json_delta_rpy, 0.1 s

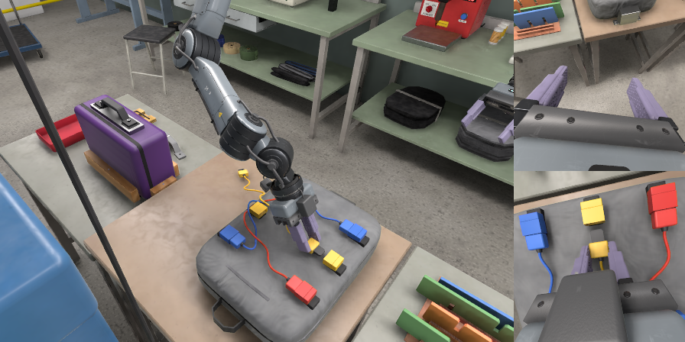R 504 -83 120, 31 40 -86, 78 -62 0, 29. L 186 382 220, 46 -60 -66, -85 -50 -13, 94. Base. Camera 982 -167 747, -74 -5 -67, -7 100 0

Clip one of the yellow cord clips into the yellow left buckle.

{"right": {"position": {"x": 0.9, "y": 1.1, "z": -0.5}, "grip": 0.00}}
